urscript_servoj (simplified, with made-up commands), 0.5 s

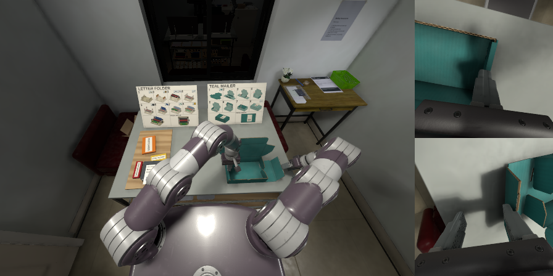R joints 52 83 -7 71 29 50 -78, 401 -490 38, 16 41 -90, -9 91 40, 66. L joints -43 67 3 77 7 36 39, 395 -142 79, -9 -1 -100, -4 100 -1, 0. Torso joints 853. Base. Camera 14 -5 871, 61 -2 -79, -4 -100 0
right: servoj([0.9079, 1.4545, -0.1190, 1.2331, 0.5131, 0.8810, -1.3532])
right: rq_move(75)
left: servoj([-0.7431, 1.1642, 0.0586, 1.3493, 0.1234, 0.6283, 0.6775])
left: rq_move(255)
set_torso([0.853])
set_base([0.000, 0.000, 0.0000])

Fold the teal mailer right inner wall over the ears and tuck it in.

right: servoj([0.9056, 1.4227, -0.1024, 1.2803, 0.5571, 0.8785, -1.4036])
right: rq_move(73)
left: servoj([-0.7409, 1.1863, 0.0592, 1.3319, 0.1360, 0.6259, 0.6633])
left: rq_move(254)
set_base([0.000, 0.000, -0.0007])
